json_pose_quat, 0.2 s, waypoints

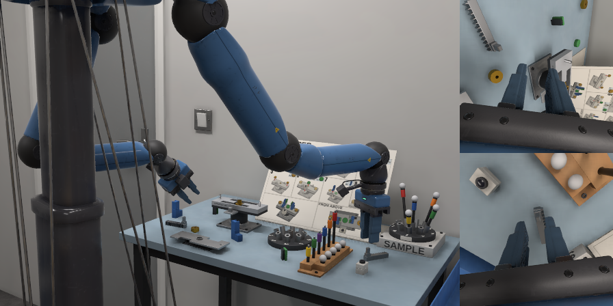R 602 -304 71, 0 0 -100, 34 94 0, 26. L 385 214 114, 69 13 -71, 72 -13 68, 29. Base. Camera -596 -1072 549, 65 73 -18, 75 -66 1
{"right": {"position": [0.602, -0.304, 0.071], "rotation": [0.000, 0.173, 0.985, -0.002], "gripper": 0.026}, "left": {"position": [0.385, 0.214, 0.114], "rotation": [0.204, 0.678, 0.628, 0.322], "gripper": 0.029}, "base": [0.000, 0.000, 0.000]}

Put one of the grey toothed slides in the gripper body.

{"right": {"position": [0.602, -0.304, 0.072]}, "left": {"position": [0.374, 0.220, 0.107], "rotation": [0.124, 0.781, 0.493, 0.363]}}
